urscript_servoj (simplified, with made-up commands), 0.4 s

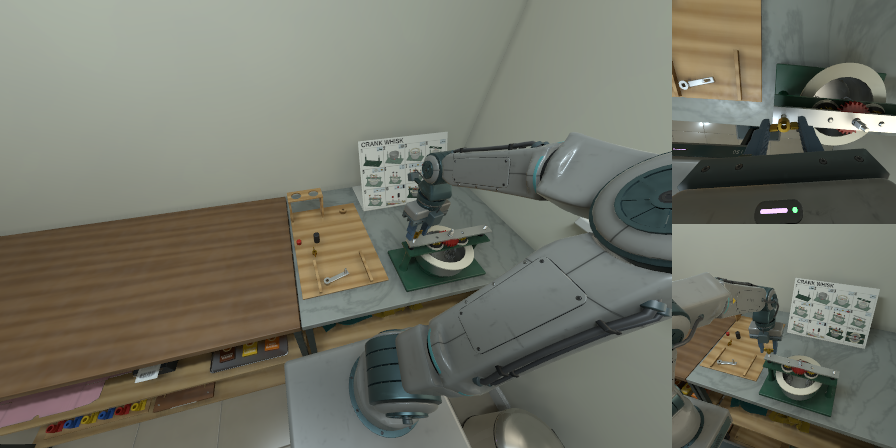R joints 105 27 86 122 -32 59 -10, 373 -211 201, 1 -1 -100, 15 -99 1, 39. Torso joints 533. Base. Head -14 46. Camera 2 130 696, 68 -17 -72, -25 -97 0
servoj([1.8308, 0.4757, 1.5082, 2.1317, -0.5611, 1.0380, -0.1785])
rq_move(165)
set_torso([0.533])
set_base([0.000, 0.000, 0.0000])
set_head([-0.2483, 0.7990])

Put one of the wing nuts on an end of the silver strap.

servoj([1.8000, 0.4830, 1.4782, 2.1314, -0.5683, 1.0442, -0.1725])
rq_move(184)
set_base([0.000, 0.000, 0.0003])
